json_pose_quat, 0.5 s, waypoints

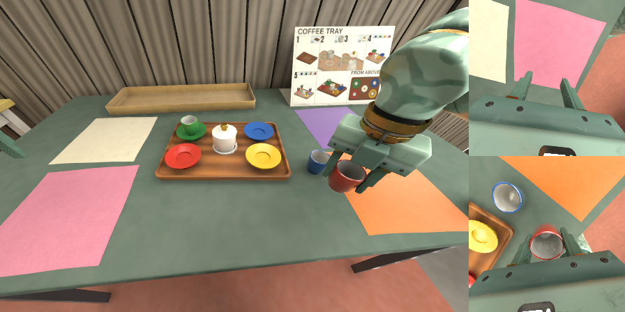R 432 -250 93, -1 -1 -100, -71 -70 1, 53. L 481 381 147, 2 1 -100, -100 0 -2, 56. Base. Head -6 46. Camera 265 -8 354, 69 -7 -72, -10 -100 0
{"right": {"position": [0.432, -0.250, 0.093], "rotation": [0.007, 0.922, -0.387, 0.000], "gripper": 0.053}, "left": {"position": [0.481, 0.381, 0.147], "rotation": [0.008, -0.708, 0.706, -0.004], "gripper": 0.056}, "base": [0.000, 0.000, 0.000], "head": [-0.099, 0.801]}

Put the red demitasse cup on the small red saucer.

{"right": {"position": [0.472, -0.057, 0.097], "rotation": [0.003, 0.967, -0.256, -0.001], "gripper": 0.045}, "left": {"rotation": [0.008, -0.707, 0.707, -0.005]}, "head": [-0.098, 0.801]}
